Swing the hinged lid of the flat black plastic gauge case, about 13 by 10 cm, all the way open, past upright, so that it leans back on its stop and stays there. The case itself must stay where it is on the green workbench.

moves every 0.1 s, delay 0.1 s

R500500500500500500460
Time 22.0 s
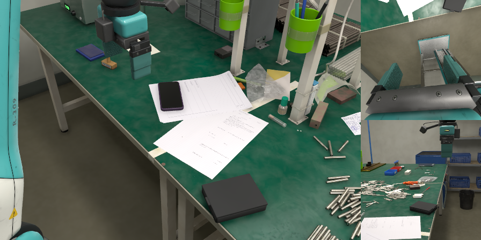C540 R469594406500600500562500421094e451514336

R503507496499497497460
R508518491498493492460
R512527486496489488460
R514530484496487487463
R514530484496487486500
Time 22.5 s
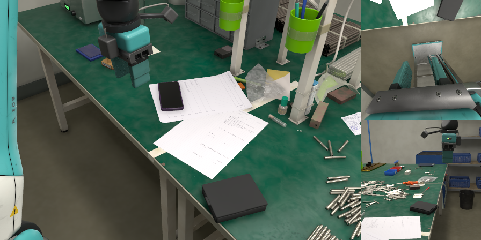C540 R473602402512599497569490429036e450515337

R515531485496487486500
R515531485496487485500
R515531485496487486500
R514531485495486486500
R515531486495486486500
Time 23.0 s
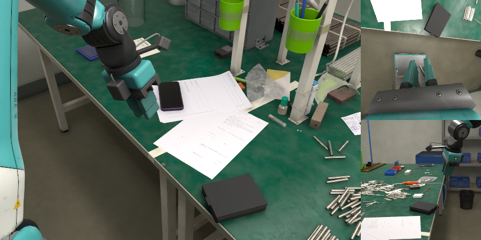C540 R480618394536593496579467448017e447517342

R514530487496487486500
R515531487496487486500
R515530487496487486500
R515530487496487486500
R515530489496487486500
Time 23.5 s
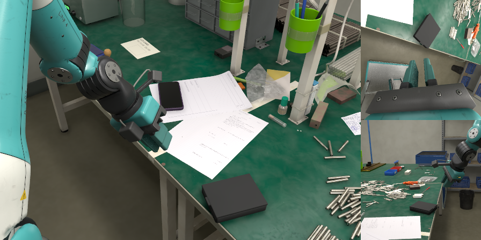C540 R488634387558581500577444470017e446525354

R515530490496487486500
R516531490496487486500
R515530490496487486500
R516531491496487486500
R516530493496487486500
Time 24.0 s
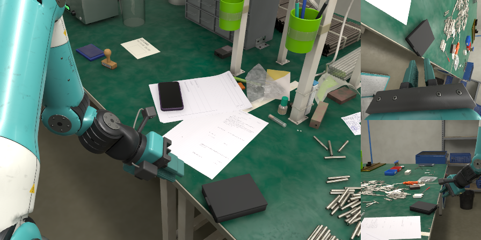C540 R496649382575565510566425492017e444543371

R518531494496487486500
R519531496496487486500
R517527498497488488500
R514522501497490490500
R509513502498494493500
